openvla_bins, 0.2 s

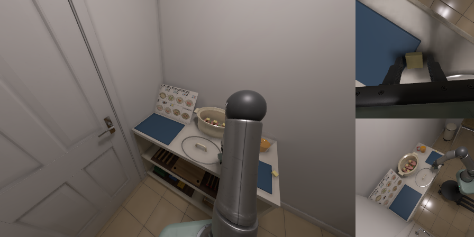R 325 306 771, 24 76 61, -97 22 11, 44. Base. Head -5 38. Camera 739, 0 -79 -62

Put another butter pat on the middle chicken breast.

128 128 128 128 128 128 61 128 128 128 128 128
